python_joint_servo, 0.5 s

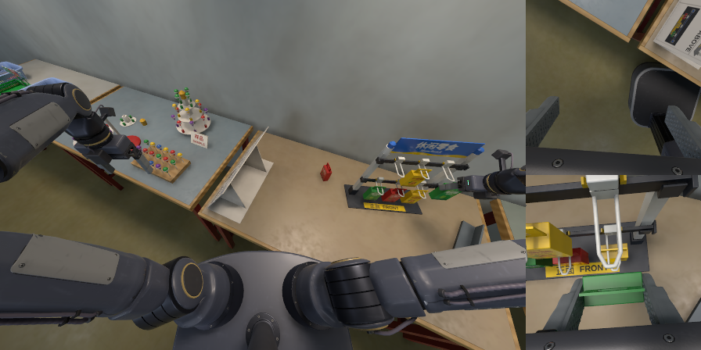R joints 81 34 35 65 -12 54 -52, 383 -703 273, 42 -5 -91, -10 -99 0, 55. L joints 18 3 -2 93 -19 78 -17, 370 410 402, 0 0 -100, 0 -100 0, 110. Torso joints 566. Base. Head 0 54. Camera 44 -1 830, 58 0 -81, 0 -100 0
right.servo_j([1.422, 0.594, 0.611, 1.129, -0.205, 0.936, -0.899])
right.gripper.move(0.055)
left.servo_j([0.314, 0.056, -0.035, 1.619, -0.333, 1.355, -0.296])
left.gripper.move(0.110)
torso.move(0.566)
base.move(0.000, 0.000, 0.000)
head.move(0.002, 0.950)

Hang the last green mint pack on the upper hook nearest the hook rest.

right.servo_j([1.326, 0.652, 0.571, 1.052, -0.251, 0.942, -0.839])
right.gripper.move(0.053)
head.move(0.003, 0.950)
